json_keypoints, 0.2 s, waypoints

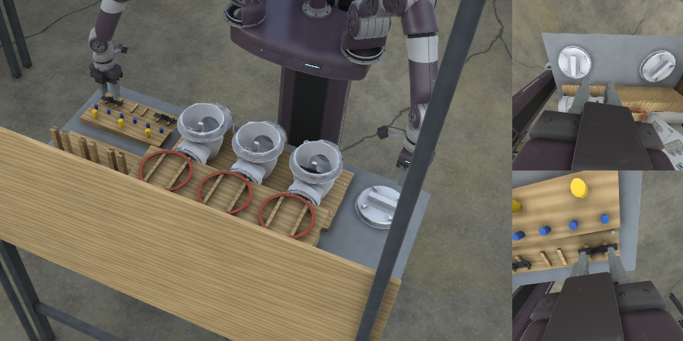R 260 -589 47, 0 1 -100, 0 -100 -1, 38. L 408 432 283, 0 0 -100, 99 -17 0, 30. Base. Camera 1574 491 1559, -61 -25 -76, -41 91 3
{"right": {"points": [260.6, -589.6, 167.3, 260.4, -559.8, 47.5, 260.4, -617.7, 47.1]}, "left": {"points": [407.6, 431.5, 402.7, 432.5, 427.8, 282.7, 383.4, 436.0, 282.6]}, "base": [0.0, 0.0, 0.000]}

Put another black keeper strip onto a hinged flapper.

{"right": {"points": [260.4, -588.9, 152.2, 260.4, -559.3, 32.3, 260.3, -617.2, 32.0]}, "left": {"points": [407.7, 431.4, 402.7, 432.5, 427.6, 282.7, 383.5, 435.9, 282.6]}, "base": [0.0, 0.2, 0.000]}
